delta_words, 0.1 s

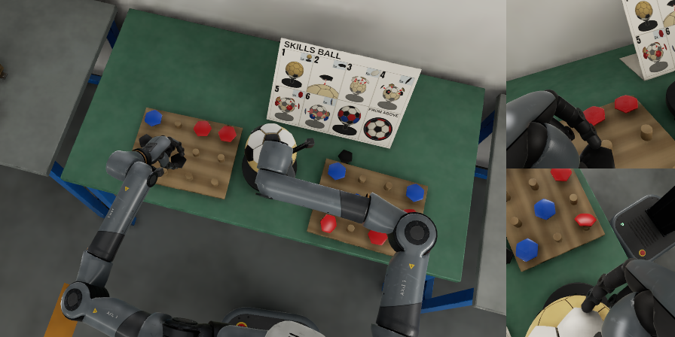R 82 1309 482, -5 69 72, 22 71 -66, 20, tips 16 22 123, 26 72 125, 6 45 65, -13 42 57. L -229 1425 522, 40 91 -8, -21 1 -98, 12, tips 16 -27 123, 25 -65 125, 6 -45 63, -14 -42 56. Base. Camera 2334, 0 95 33, 100 0 0

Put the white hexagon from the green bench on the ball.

R up 1 away 3 tipnear 2 ccw 3 tipleft 3 open 2t501498500i500501500m500499509r500498507 L down 1 away 1 close 12t502493498i499508498m500500500r500500500 B500500500
